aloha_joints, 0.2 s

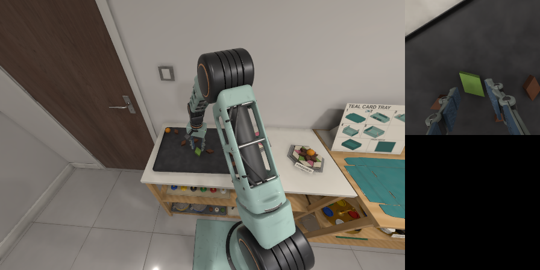R joints -26 43 -4 98 3 39 33, 506 200 66, 1 0 -100, 22 98 0, 47. Torso joints 438. Base. Camera -1 140 714, 68 4 -73, 6 -100 0
[-0.447, 0.742, -0.061, 1.719, 0.058, 0.680, 0.579, 0.34, 0.438, 0.000, 0.000, 0.000]

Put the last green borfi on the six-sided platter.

[-0.445, 0.755, -0.059, 1.718, 0.059, 0.667, 0.576, 0.34, 0.438, 0.000, 0.000, 0.000]
